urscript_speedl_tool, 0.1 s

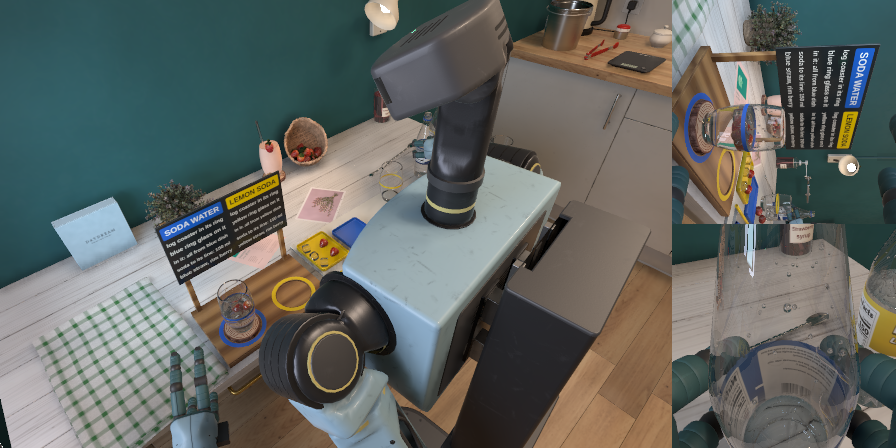R 271 712 1222, -27 39 88, 95 -1 30, 37, tips 19 -26 129, 19 27 130, -19 32 131, -19 -30 131. L -270 657 353, -29 7 96, 3 -100 8, 112, tips 19 66 131, 19 -66 131, -19 -66 131, -19 66 131. Base. Camera 823, -3 65 76, 100 4 0

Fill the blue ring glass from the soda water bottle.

speedl(in_tool([0.000, 0.000, 0.000, 0.00, 0.00, 0.00]), a=5) # right
rq_move(181) # right
set_thumb([0.000, -0.070, 0.011]) # right
set_index([0.000, 0.110, 0.020]) # right
set_middle([0.000, 0.130, 0.020]) # right
set_ring([0.000, -0.130, 0.020]) # right
speedl(in_tool([0.000, 0.000, 0.000, 0.00, 0.00, 0.00]), a=5) # left
rq_move(0) # left
set_thumb([0.000, 0.000, 0.000]) # left
set_index([0.000, 0.000, 0.000]) # left
set_middle([0.000, 0.000, 0.000]) # left
set_ring([0.000, 0.000, 0.000]) # left
set_base([0.000, 0.000, 0.00])
